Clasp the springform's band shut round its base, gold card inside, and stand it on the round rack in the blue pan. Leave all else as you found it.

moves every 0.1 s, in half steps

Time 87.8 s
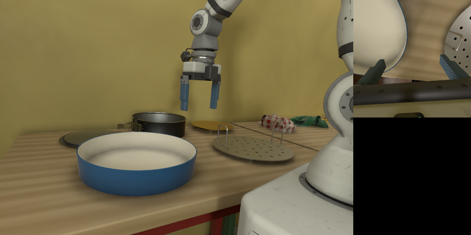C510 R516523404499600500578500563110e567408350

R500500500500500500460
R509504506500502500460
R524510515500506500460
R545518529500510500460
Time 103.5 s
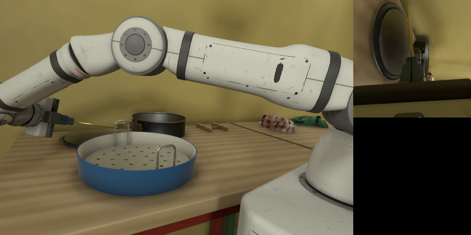C510 R415542421530530591509405528001e482489353

R510530530
R511518527
R509508526
R510502523498500501540
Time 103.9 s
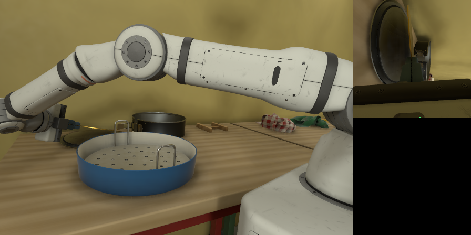C510 R417546427530529591509404528001e483491356

R506496515494500502540
R502490506490500503540
R501494502486500505540
R501500504484500505539
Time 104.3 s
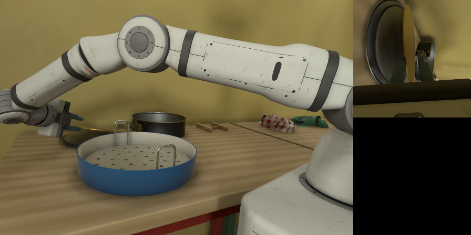C510 R417545428529538588512407536029e484487358

R502502506484500505500
R502506503486500505500
R500512500486500505500
R499522498488500504500
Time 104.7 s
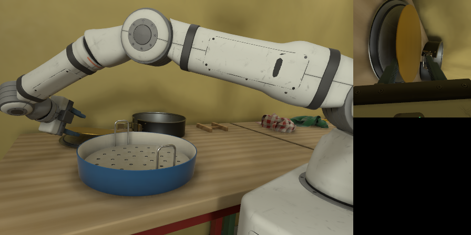C510 R418547429527548583515412545055e485483360

R499526498492500503500
R499524496
R498514487
R493504478
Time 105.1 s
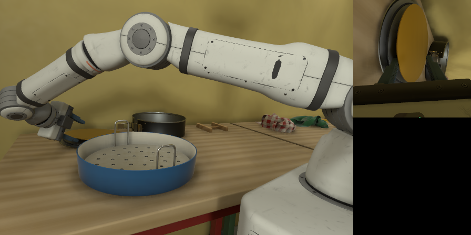C510 R417552427527550582516413547055e484485360

R490500470
R491498469
R496500481
hold
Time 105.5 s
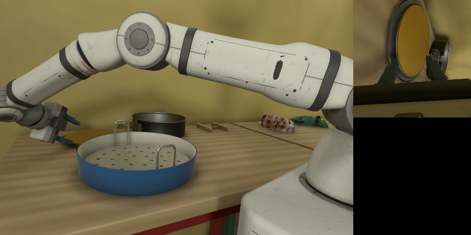C510 R416552422527550582516413547055e484486357

R500500500
hold
hold
hold
R500484497499500498500
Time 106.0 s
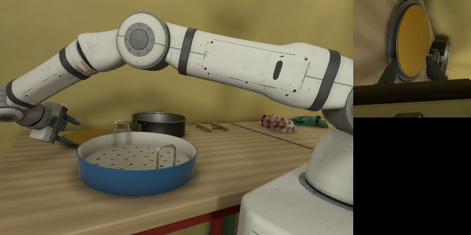C510 R416551422527550582516413548055e484486357

R504468495497498500475
R520456503490492500500
R541452514483486498500
R567454532472482496500
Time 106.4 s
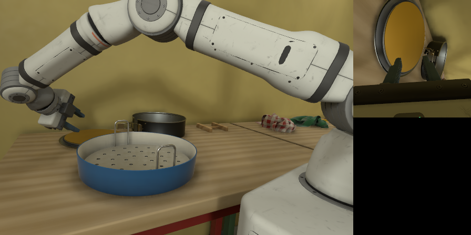C510 R421542424522557579510418556037e488471358

R588462544465476497500
R599466551462474496500
R603470550461472495500
R602480548460472493500
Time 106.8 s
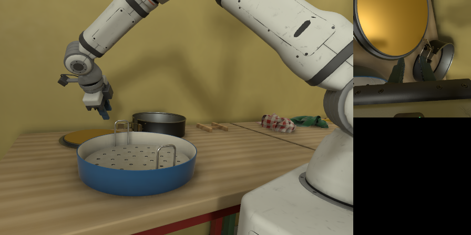C510 R443535435509577563494437578030e507444366

R603490550461472495500
R599498548462474496500
R595502546464476495500
R590506542466476495500
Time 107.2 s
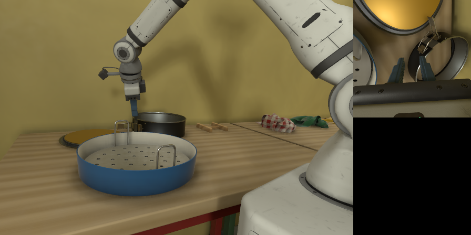C510 R464535445502591541476461589030e525432374

R587510539466476495500
R587512539466476495500
R589516541466476495500
R591518541466476495500
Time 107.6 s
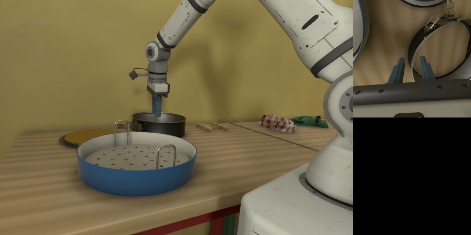C510 R483538454499598517459484590030e535430384

R590516540468476497500
R573512533475480497500
R550508523483486498500
R524504509492492499500
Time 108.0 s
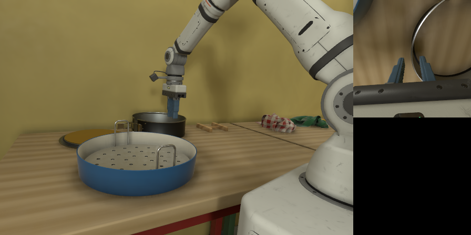C510 R497541460500600500448500585030e541434394

hold
hold
hold
R501520502499500498500
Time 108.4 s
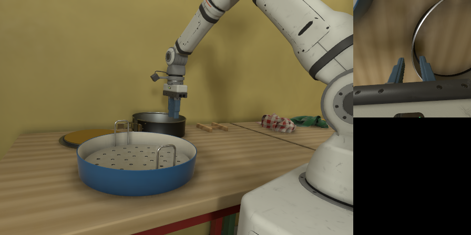C510 R497540461500600500447500585030e542434394

R503542500
R502562499500502500500
R502568499
R502558499
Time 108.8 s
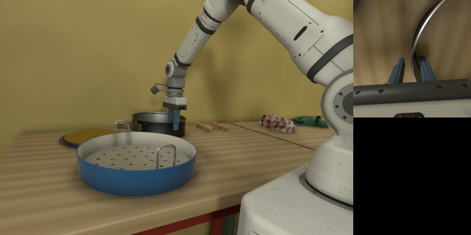C510 R498554461500600500448500586030e539439398

R500540500500500500470
R500520500
hold
hold
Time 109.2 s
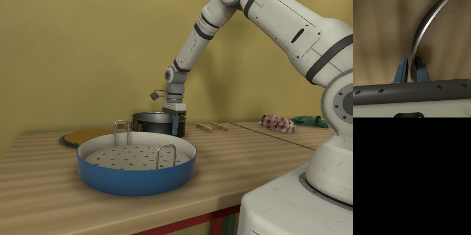C510 R498558461500600500448500585011e538441400

hold
hold
hold
hold
R502496499499500498500
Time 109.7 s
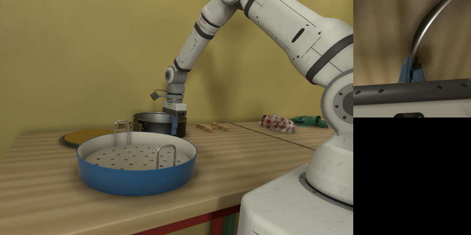C510 R498558461500600500448500585003e538441400

R499482496499498498500
R494466489500490500500
R480448470501472502500
R465440451502456503500
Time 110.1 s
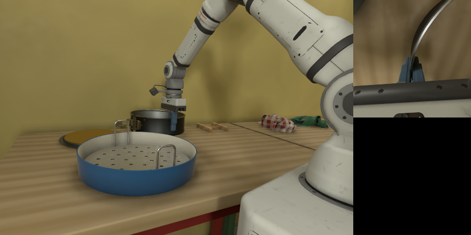C510 R496552457501600499439501580003e538437396

R442456443502444503500
R419478446501438502500
R401494465501436502500
R392498486501436502500
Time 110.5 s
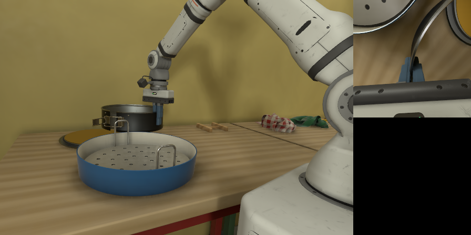C510 R482546447501600500413501550003e532436389

R391498505500436503500
R394500515501440504500
R416500516501454504500
R444498515501470504500
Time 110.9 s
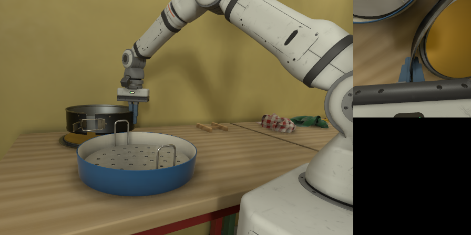C510 R458546448501600500400501501003e520448392

R473498511501484504500
hold
hold
hold
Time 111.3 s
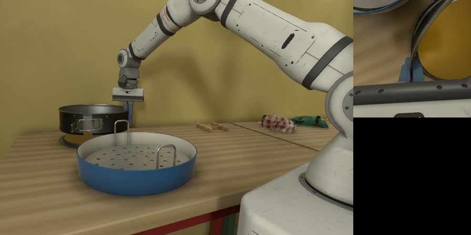C510 R454546450500600500400500494003e518450392

hold
hold
R499516498498498504500
R497534500499494506500
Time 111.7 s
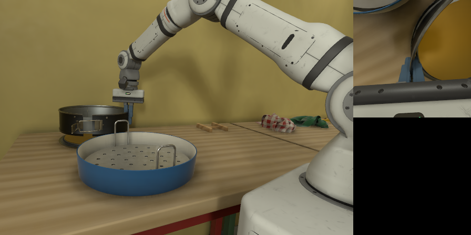C510 R454549449499600499400499493003e518451393

R498542501
R500538500500498503500
R500528500
R500516500
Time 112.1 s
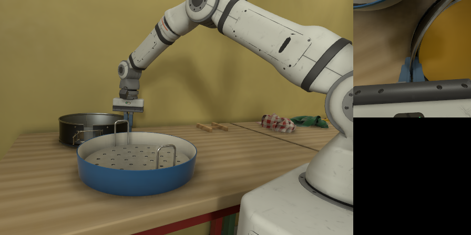C510 R454556450499600499400498491003e516454394

R499506498
hold
hold
hold
R500502500501498502500
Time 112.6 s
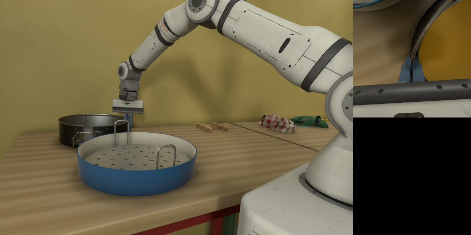C510 R454557450498600500400498491003e516455395

R500506500
hold
hold
R500498500
hold
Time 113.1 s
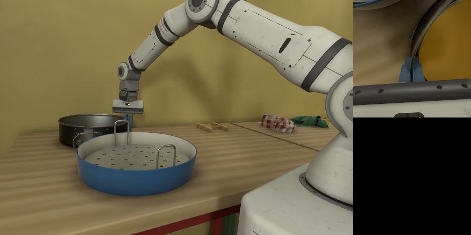C510 R454557450499600500400499490003e516455394

hold
hold
R500500500500500500521
hold
hold
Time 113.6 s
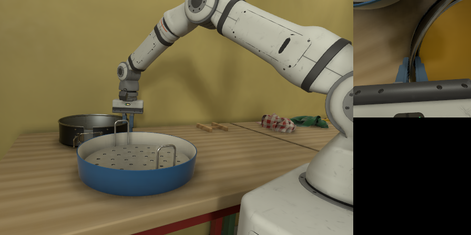C510 R454557450499600500400499490015e516455394

hold
hold
hold
R500494500
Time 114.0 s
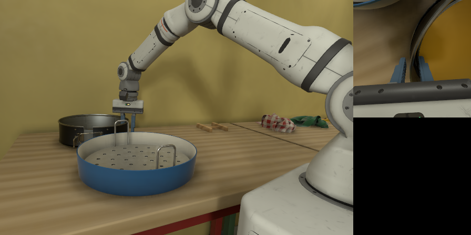C510 R454557450499600500400499490024e516455395

R502482499
R500462497
R498434494499500498500
R488420481497498500503
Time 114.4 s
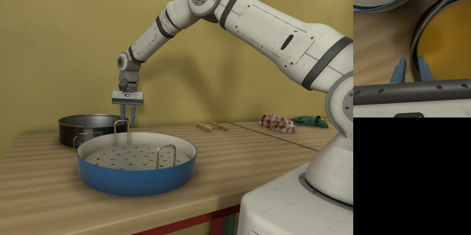C510 R454547449499600500400499490024e518451393

R473428455494496499500
R457446430490496497500
R443466408488496497500
R436480395488494497500
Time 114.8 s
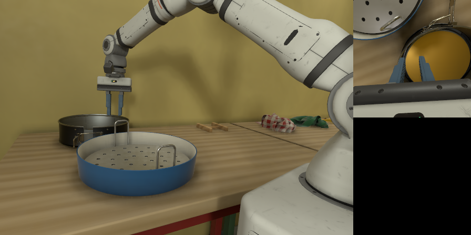C510 R443536432501600493401500487027e515448386

R435494391486494498500
R434510392485494496500
R437526397485494496500
R446532408488494497500
